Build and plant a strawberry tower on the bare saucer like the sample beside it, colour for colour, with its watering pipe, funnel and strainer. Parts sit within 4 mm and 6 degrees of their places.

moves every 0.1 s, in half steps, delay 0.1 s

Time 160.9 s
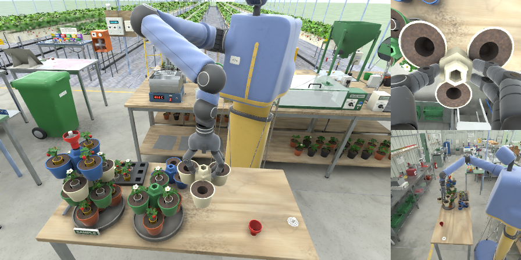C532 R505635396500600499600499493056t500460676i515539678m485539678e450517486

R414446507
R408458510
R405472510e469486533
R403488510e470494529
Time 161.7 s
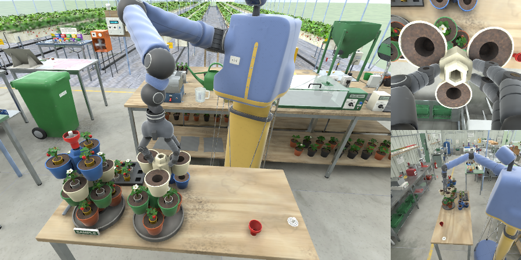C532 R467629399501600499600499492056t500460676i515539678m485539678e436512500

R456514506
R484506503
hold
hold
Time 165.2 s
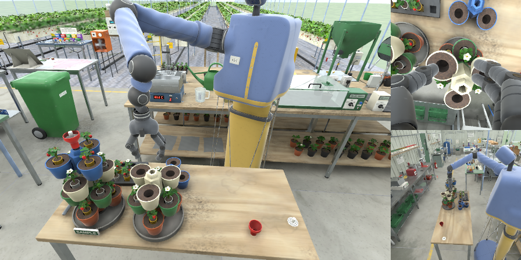C532 R450638419500600499600500506065t500455676i515543678m485543678e421514518

R443528587502474500500e456510572
R439532581502474500500e458516570
R436536578502472500500e462516567
R432540574502472500500e463524565
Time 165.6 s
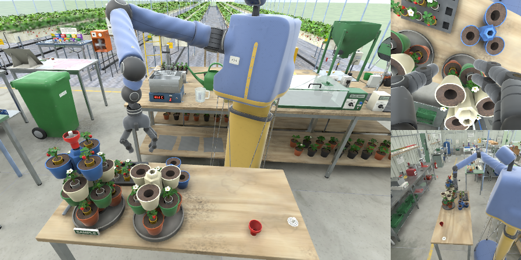C532 R436645440500600499596500527065t500455676i515543678m485543678e409516539

R428542568500472500500e458548572
R425546563500472500500e461556565
R423548559500472502500e472542553
R422548553500472502500e474544552
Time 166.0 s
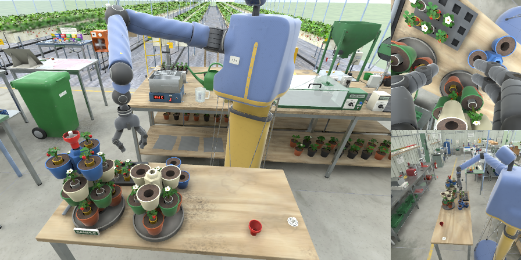C532 R421654453501600500589499545065t500455676i515543678m485543678e402523550

R422550547500472502500e474556550
R418554545500472500500
R415554539500474500500e483552536
R415556533500476502500e486556527
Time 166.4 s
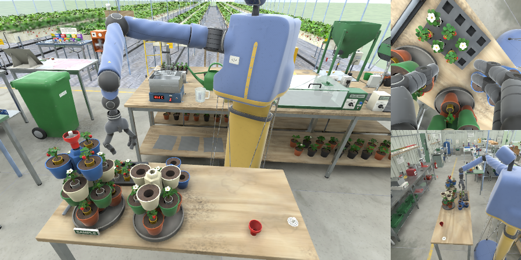C532 R401667464501600500576499565065t500455676i515543678m485543678e396534563

R416558529500478502500e490554519
R418556523498480502500e495540506
R423550519498482502500
R441540511498488502500e499538492
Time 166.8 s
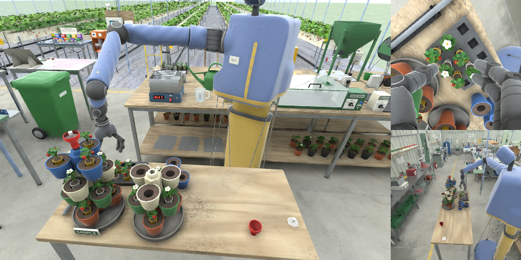C532 R384679470501600500566499575065t500455676i515543678m485543678e395542565

R458526506500492502500e498542496
R480512502e498534498
R496500500
R504496502498500502500
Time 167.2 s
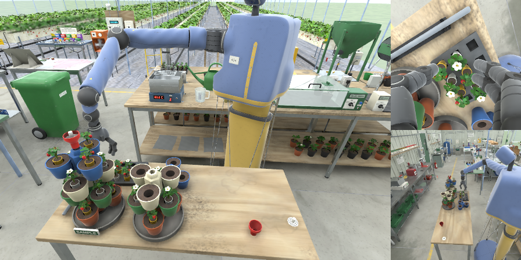C532 R374686471501600501561499580065t500455676i515543678m485543678e395548565

hold
hold
hold
R502498500
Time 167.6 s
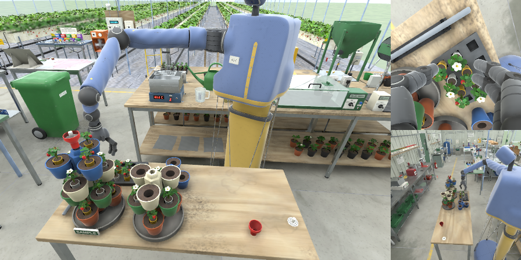C532 R374686471500600500561500580065t500455676i515543678m485543678e395548566

R504510500t500505500i500495500m500495500
R506534499500500502500
R506556499t500505500i500495500m500495500
R506570499i500498500m500498500
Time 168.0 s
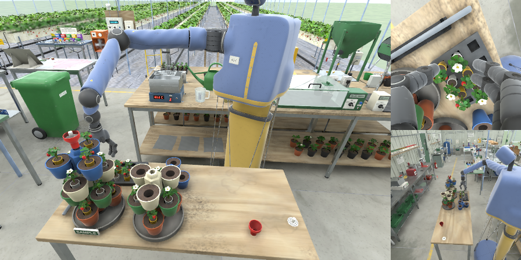C532 R374691471499600500561500580058t500459677i515539678m485539678e395552564

R504568500t500509498i500494499m500493499
R504556502t500503500i500498500m500498500
R502540502t500508499i500494499m500493499e506524481
R502526504t500497501i500501501m500502501e505516484
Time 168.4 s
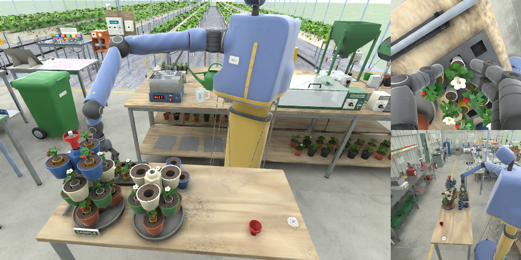C532 R374705471500600500561500580048t500465676i515535677m485535678e396559560

R504514502e503516488
R504506502
Rm500501500
hold
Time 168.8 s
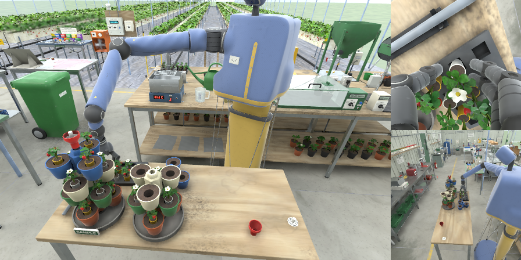C532 R374709471499600500561500580051t500463677i515536678m485536678e396561560

hold
hold
hold
R504494500
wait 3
Rt500505500i500494500m500495500
hold
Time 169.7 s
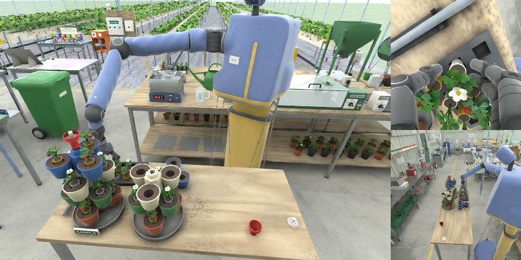C532 R374708471499600500561501580051t500463677i515536678m485536678e396560560

Rt500505500m500495500
Rt500505500i500494500m500495500
Rt500505500i500494500m500495500
Rt500505500i500494500m500495500
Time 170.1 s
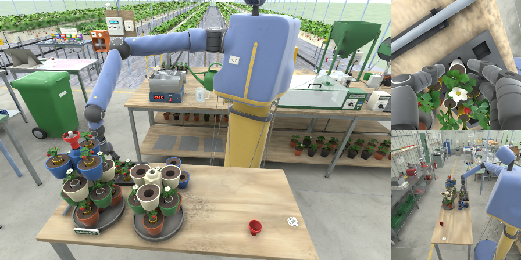C532 R374708471499600500561501580039t500468677i515530678m485531678e396560560

Rt500505500i500494500m500495500
Rt500505500i500494500m500495500
Rt500505500i500494500m500495500
Rt500505500i500499500m500494500
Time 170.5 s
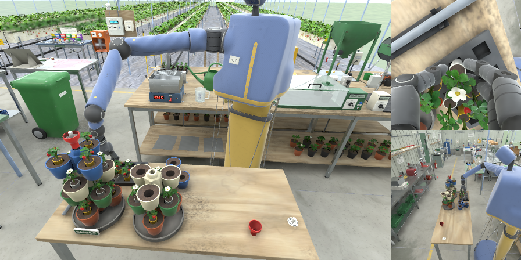C532 R374708471499600500561500580026t500475677i515522679m485524678e396560560

Rt500502499i500498499m500498499
Rt500504498i500495498m500496498
Ri500495498m500497498
Rt500505499m500496499
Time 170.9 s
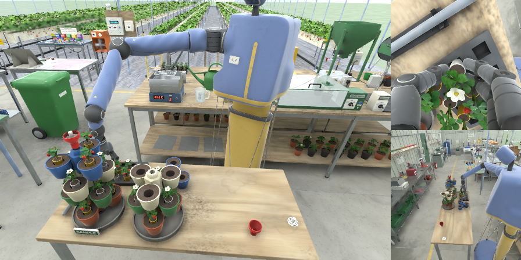C532 R374708471499600500561500580024t500476676i515521678m485523678e396560560

R502484500
R502462500i500496499
R504436502
R504412502
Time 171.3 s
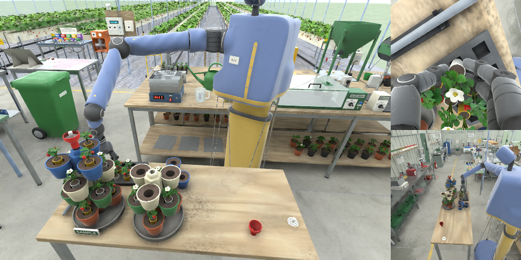C532 R374704471499600500561501580024t500476677i515521678m485523678e395557562

R502400500
R502400500t500506498m500496499
R514414499502502500500i500495499m500495499e501460506
R531430491502506500500e503464494
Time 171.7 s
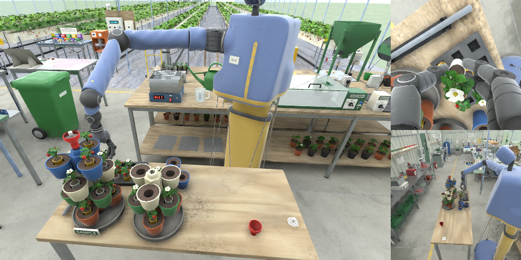C532 R374684471499600499561501579024t500476677i515521678m485523678e394546568

R555438483502508500500
R572438476502512500500t500505498
R584438469502514498500i500496499m500496499
R587438463500516498500
